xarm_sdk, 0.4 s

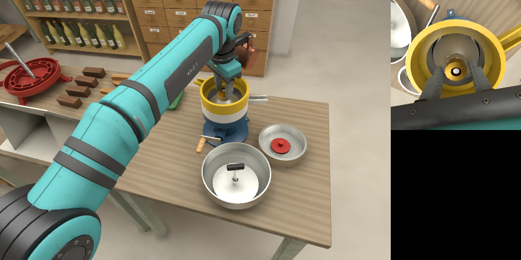R 834 -269 206, 0 0 -100, 75 66 0, 45. Camera 274 -343 721, 60 20 -78, 18 -98 -12
arm.set_servo_cartesian([834.2, -268.9, 206.3, 179.9, 0.2, 131.0])
arm.set_gripper_position(345)

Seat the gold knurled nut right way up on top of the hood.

arm.set_servo_cartesian([834.1, -268.5, 206.7, 179.9, 0.1, 130.9])
arm.set_gripper_position(59)
